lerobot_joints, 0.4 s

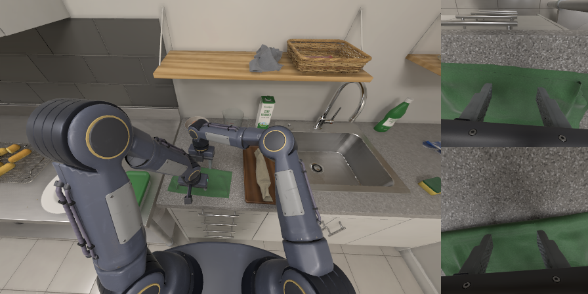R joints -17 73 35 61 -50 75 -115, 509 114 46, -7 0 -100, -12 -99 0, 60. L joints -35 32 -22 127 -32 19 40, 391 125 47, 21 -2 -98, 7 100 0, 61. Torso joints 592. Base. Head 3 48. Camera 52 5 694, 67 3 -74, 5 -100 0
{"right_j1.pos": -17.2, "right_j2.pos": 73.1, "right_j3.pos": 35.0, "right_j4.pos": 61.3, "right_j5.pos": -49.7, "right_j6.pos": 75.4, "right_j7.pos": -114.6, "right_grip.pos": 55, "left_j1.pos": -34.8, "left_j2.pos": 32.0, "left_j3.pos": -22.2, "left_j4.pos": 126.6, "left_j5.pos": -31.9, "left_j6.pos": 19.3, "left_j7.pos": 39.9, "left_grip.pos": 55, "t1.pos": 591.7, "forward.pos": 0.0, "left.pos": 0.0, "turn_left.pos": 0.0, "pan.pos": 3.0, "tilt.pos": 47.8}

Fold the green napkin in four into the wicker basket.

{"right_j1.pos": -17.0, "right_j2.pos": 73.5, "right_j3.pos": 35.3, "right_j4.pos": 61.7, "right_j5.pos": -50.0, "right_j6.pos": 75.0, "right_j7.pos": -116.5, "right_grip.pos": 55, "left_j1.pos": -34.9, "left_j2.pos": 32.8, "left_j3.pos": -22.5, "left_j4.pos": 126.6, "left_j5.pos": -32.0, "left_j6.pos": 18.4, "left_j7.pos": 40.2, "left_grip.pos": 55, "t1.pos": 591.8, "forward.pos": 0.0, "left.pos": -0.2, "turn_left.pos": 0.0, "pan.pos": 2.9, "tilt.pos": 47.8}
